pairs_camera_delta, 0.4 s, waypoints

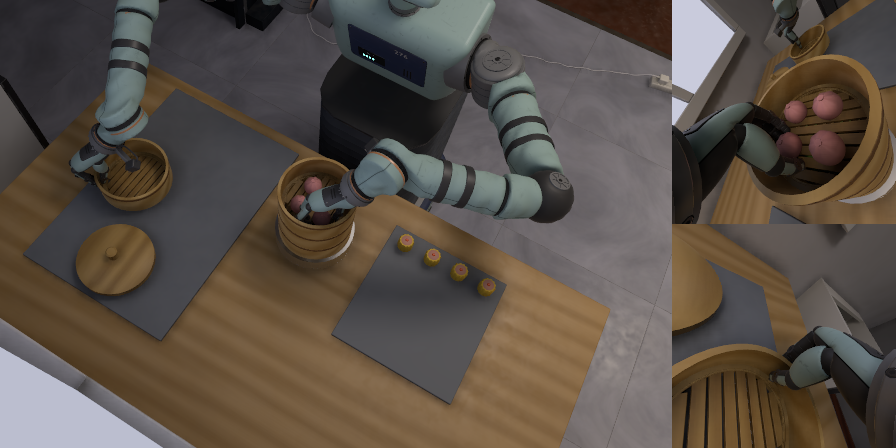R -497 -90 1209, -7 44 89, -96 20 -17, 0, tips 13 30 105, 18 42 105, 3 43 105. L -26 -13 1087, -8 44 90, 98 -13 15, 40, tips 12 -13 105, 18 -66 106, 3 -65 105. Base. Camera 1916, 7 -44 -89

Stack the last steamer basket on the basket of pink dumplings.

R: position x=+0 y=-1 z=+0 thumb thumb_x=+7 thumb_y=+43 thumb_z=-28 index index_x=-3 index_y=-28 index_z=-17 middle middle_x=+1 middle_y=-11 middle_z=-7 | L: position x=+3 y=-11 z=-24 grip=+1 thumb thumb_x=+0 thumb_y=+1 thumb_z=+0 index index_x=+0 index_y=-1 index_z=+0 middle middle_x=+0 middle_y=-1 middle_z=+0 | base forward=+0 left=+0 turn_left=+0.0
